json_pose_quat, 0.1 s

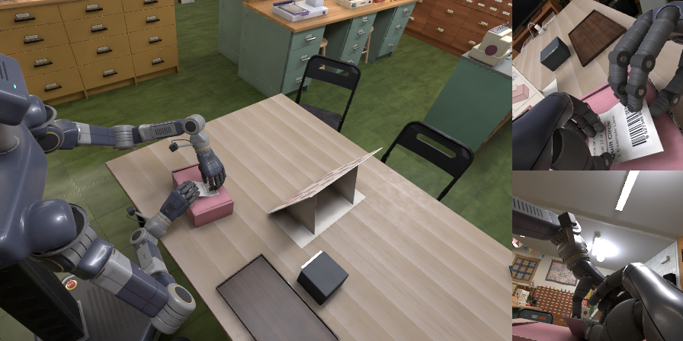R 455 3 122, 81 52 -27, 39 -12 91, 20, tips 16 28 123, 21 63 126, 4 63 125, -12 64 122, -27 66 109. L 537 10 93, 0 1 -100, -14 99 0, 28, tips 14 -26 125, 21 -68 125, 4 -69 125, -12 -70 122, -28 -72 109. Base. Camera 197 -702 992, 43 55 -71, 85 -52 11
{"right": {"position": [0.455, 0.003, 0.122], "rotation": [0.200, 0.487, 0.631, 0.570], "gripper": 0.020, "thumb": [0.016, 0.028, 0.123], "index": [0.021, 0.063, 0.126], "middle": [0.004, 0.063, 0.125], "ring": [-0.012, 0.064, 0.122], "little": [-0.027, 0.066, 0.109]}, "left": {"position": [0.537, 0.010, 0.093], "rotation": [0.002, -0.071, 0.997, 0.002], "gripper": 0.028, "thumb": [0.014, -0.026, 0.125], "index": [0.021, -0.068, 0.125], "middle": [0.004, -0.069, 0.125], "ring": [-0.012, -0.070, 0.122], "little": [-0.028, -0.072, 0.109]}, "base": [0.000, 0.000, 0.000]}

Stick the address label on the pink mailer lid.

{"right": {"position": [0.440, 0.003, 0.121], "rotation": [0.199, 0.488, 0.632, 0.568], "gripper": 0.018, "thumb": [0.015, 0.030, 0.124], "middle": [0.005, 0.063, 0.125], "ring": [-0.013, 0.064, 0.122]}, "left": {"position": [0.537, 0.011, 0.087], "rotation": [0.001, -0.071, 0.997, 0.001], "gripper": 0.031, "thumb": [0.013, -0.022, 0.125], "index": [0.021, -0.069, 0.125], "ring": [-0.012, -0.069, 0.122]}}
